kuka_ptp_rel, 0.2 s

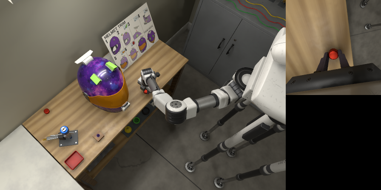R joints -58 97 117 105 -94 -60 -123, 706 73 771, -1 -6 -100, -98 18 0, 30. Torso joints 651. Base. Camera 438 711 2083, 18 -41 -89, -86 -51 5

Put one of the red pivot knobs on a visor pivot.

PTP_REL {A1 -0.35, A2 1.59, A3 -0.92, A4 0.81, A5 -1.54, A6 -0.52, A7 0.19}
GRIP(0.0)
SET_torso({t1 1.2})
